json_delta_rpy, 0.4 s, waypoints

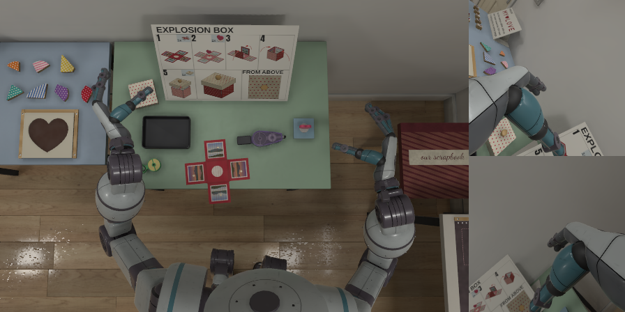R 654 -208 232, 53 79 -30, 84 -53 9, 119, tips 21 -14 152, 30 130 154, 6 130 155. L 681 454 239, 95 -27 -16, -25 -96 14, 119, tips 21 13 152, 30 -130 154, 6 -130 154. Base. Camera 397 96 1317, 12 2 -99, 15 -99 0

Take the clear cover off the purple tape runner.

{"base": {"forward": -9.7, "left": -2.6, "turn_left": 0.5}}
